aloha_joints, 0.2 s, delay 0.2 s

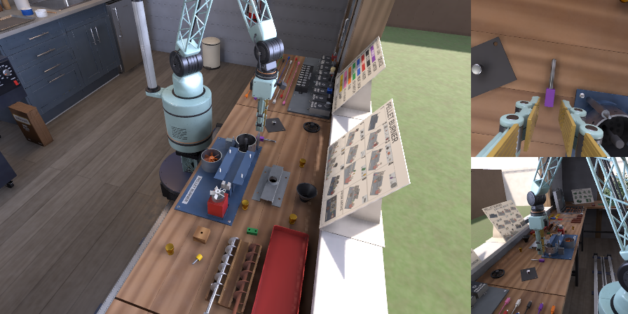R joints 121 21 123 1 36 -31, -267 -506 93, 1 0 -100, -100 -1 -1, 32. Torso joints 22. Base. Camera -1313 -692 823, 72 21 -66, 30 -95 3
[2.106, 0.361, 2.145, 0.011, 0.635, -0.549, 0.18, 0.022, 0.000, 0.000, 0.000]

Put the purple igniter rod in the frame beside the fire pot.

[2.106, 0.419, 2.180, 0.012, 0.542, -0.551, 0.18, 0.022, 0.000, 0.000, 0.000]
